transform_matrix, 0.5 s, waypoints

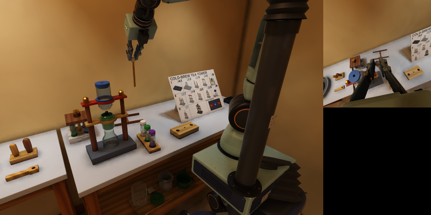R 435 208 1183, 72 -12 -69, -16 -99 1, 17. Base. Camera -260 537 1278, 76 -51 -40, -56 -83 -1
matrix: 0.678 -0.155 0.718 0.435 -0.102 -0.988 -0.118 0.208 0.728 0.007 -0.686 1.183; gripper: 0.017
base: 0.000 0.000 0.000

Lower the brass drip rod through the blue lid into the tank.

matrix: 0.663 0.194 0.723 0.458 0.135 -0.981 0.140 0.340 0.736 0.005 -0.677 1.232; gripper: 0.000
